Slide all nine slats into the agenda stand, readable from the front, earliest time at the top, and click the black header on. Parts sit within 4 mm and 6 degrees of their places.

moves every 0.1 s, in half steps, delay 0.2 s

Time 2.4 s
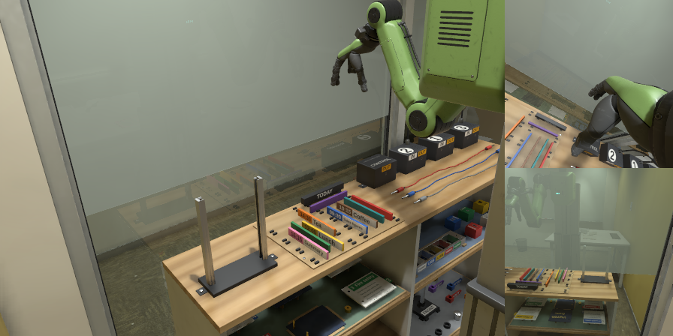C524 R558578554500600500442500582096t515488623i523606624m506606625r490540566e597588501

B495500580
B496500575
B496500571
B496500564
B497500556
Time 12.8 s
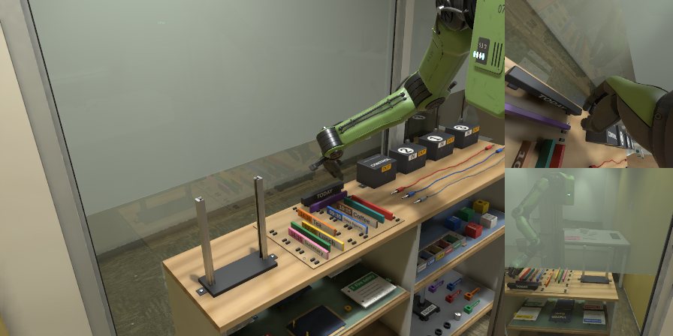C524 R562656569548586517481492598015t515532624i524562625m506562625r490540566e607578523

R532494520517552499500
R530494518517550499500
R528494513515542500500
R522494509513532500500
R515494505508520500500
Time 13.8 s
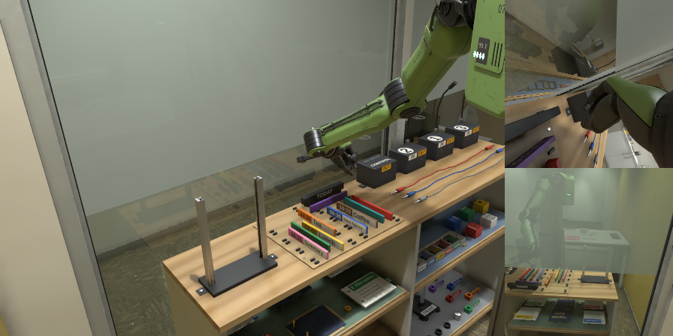C524 R572654574554584504534474590015t515532624i524562625m506562625r490540566e594580520

hold
R483500487494496500500
R460500473486488498500
R435500453476480497500
R416498439470474497500
R406498430465472498500
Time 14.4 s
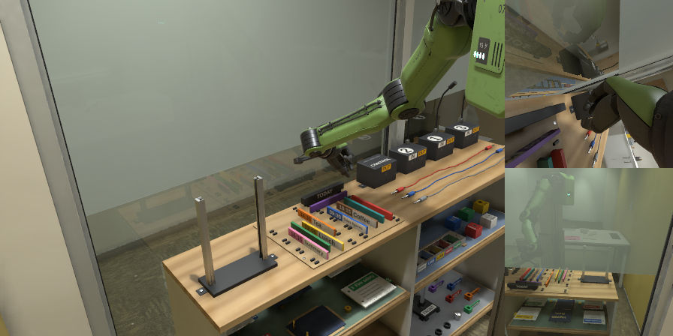C524 R565654569555584500526483595015t515532624i524562625m506562625r490540566e592581518

R407498428465470498500
R407496426465470498500
R409494427467470498500
R410492425467470498500
R414492426467470498500
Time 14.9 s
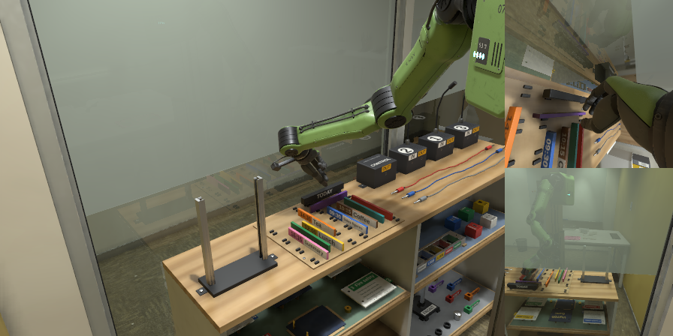C524 R541653550558581490500513599015t515532624i524562625m506562625r490540566e581584511

R427494436473476498500
R446496450479482500500
R466498469487488500500
R482498484494494500500
R494500494
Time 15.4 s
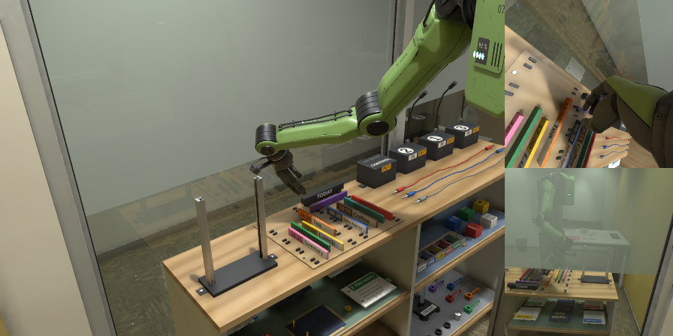C524 R525651535562577485481534592015t515532624i524562625m506562625r490540566e570585504

R497500497
R499500498500500500500
hold
hold
hold
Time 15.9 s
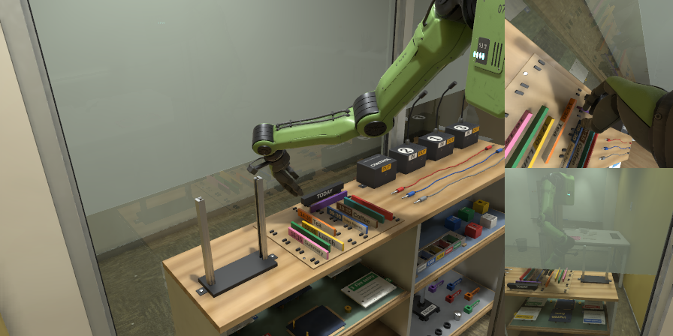C524 R524651534562577484480535591015t515532624i524562625m506562625r490540566e569585503

R508498509502496501500
R516494517506492502500
R522492523508490502500
R524490524508490502500
R519494518506492502500
R510496509
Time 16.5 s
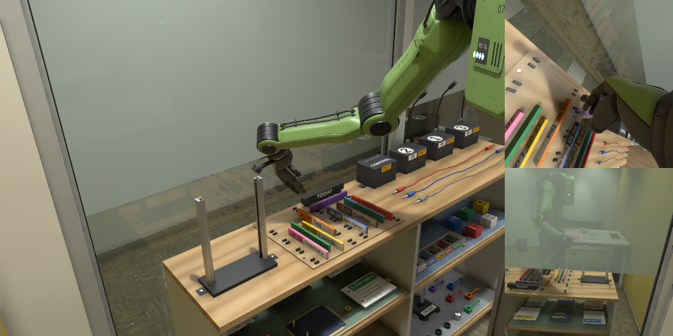C524 R527650538562578491474531592015t515532624i524562625m506562625r490540566e576586506

R503498503502498501500
hold
hold
hold
hold
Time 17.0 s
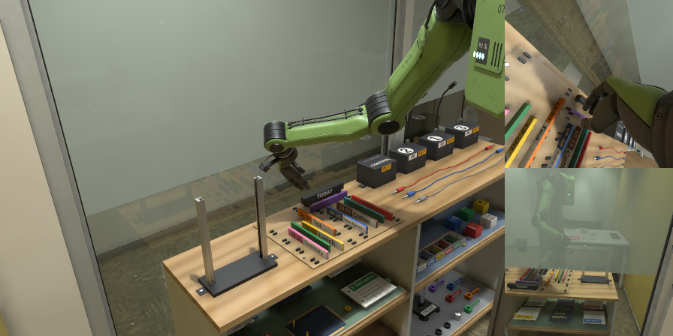C524 R529649540561579495471528591015t515532624i524562625m506562625r490540566e578586508

R506502495501490502500
R515506492503480505500
R531510486503466511500
R543512484504454516500
R551512482503448518500
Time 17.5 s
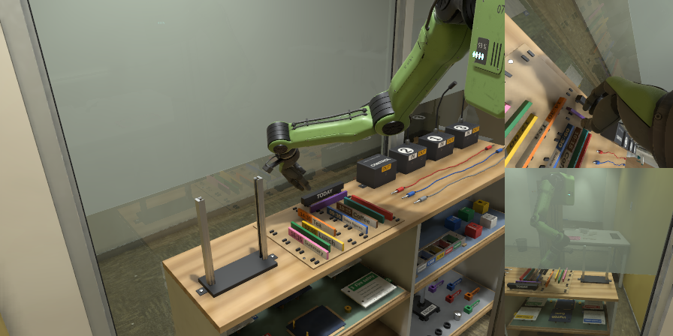C524 R532650539558581505458525587015t515532624i524562625m506562625r490540566e587587509

R553508483503448518500
R551502482499448516500
R551498484497448516500
R548494485495448515500
R548488487492448512500
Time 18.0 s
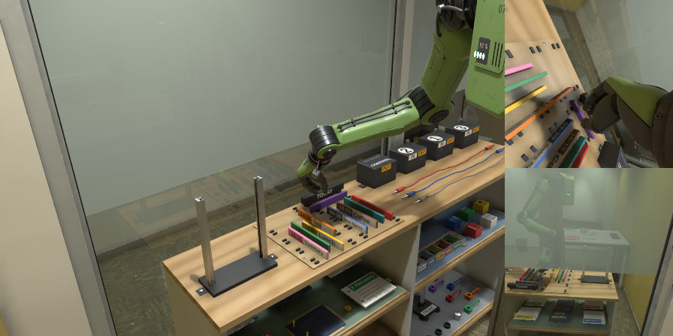C524 R544652536539588527422516561015t515532624i524562625m506562625r490540566e616579520

R544486486489448509500
R538484486484448506500
R529482486481450501500
R521480487479452494500
R509482490480458490500
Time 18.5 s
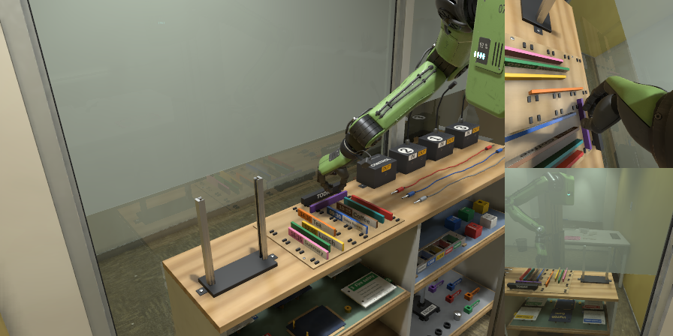C524 R554648533516594531402512516015t515532624i524562625m506562625r490540566e623551538

R501484496483466488500
R499492498490480491500
R498496499
hold
hold
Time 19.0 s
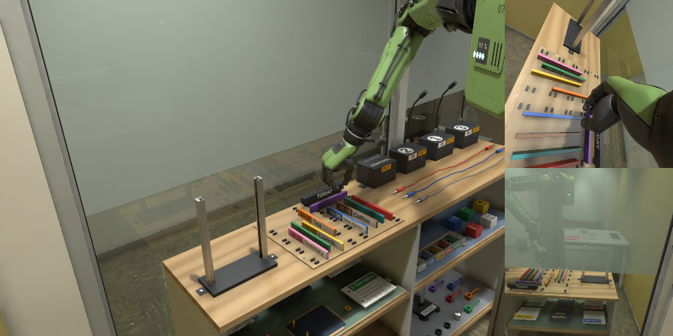C524 R555645531516596523403519485015t515532624i524562625m506562625r490540566e607533546

hold
B498500508
B495500522
B491500539
R501498498 B487499552
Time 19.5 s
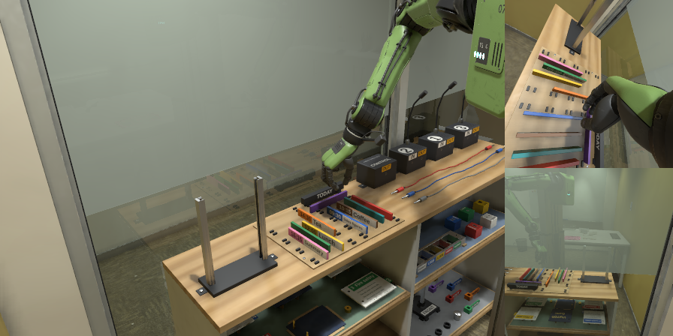C524 R553645530515596524403519483015t515532624i524562625m506562625r490540566e605533545

B485499563
R499498498 B484499568
B483499570
B483499569
B485499565
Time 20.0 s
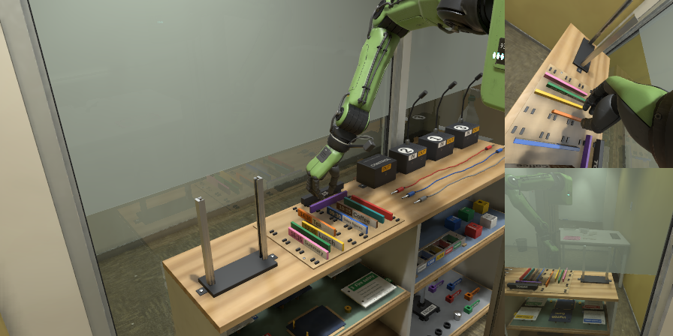C524 R539644514510596526409519464015t515532624i524562625m506562625r490540566e584533540

B488499556
B491499543
R500502500 B494500528
B497500513
R501502502
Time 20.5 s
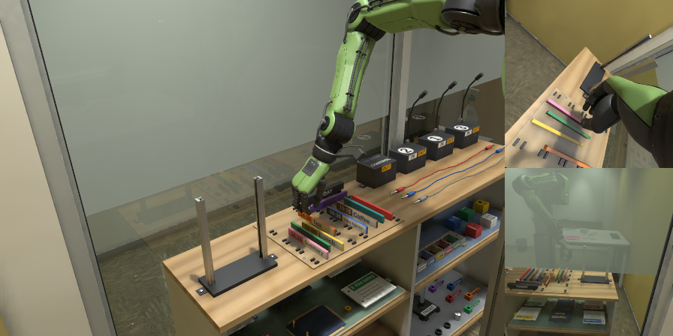C524 R529644497504596528418519446015t515532624i524562625m506562625r490540566e569533532

hold
hold
hold
R500504500e500504500 B500500500
R500516500e500516500
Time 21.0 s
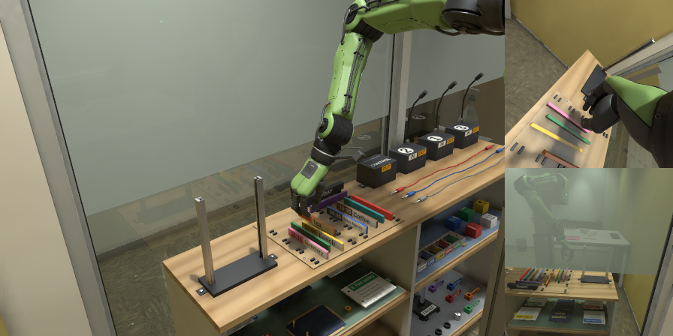C524 R529645496504596528419519445015t515532624i524562625m506562625r490540566e569533532

R500534500e504534501
R500548500e511552503
R501556498e520560504
R499556498e520562504
R499552498e508552502
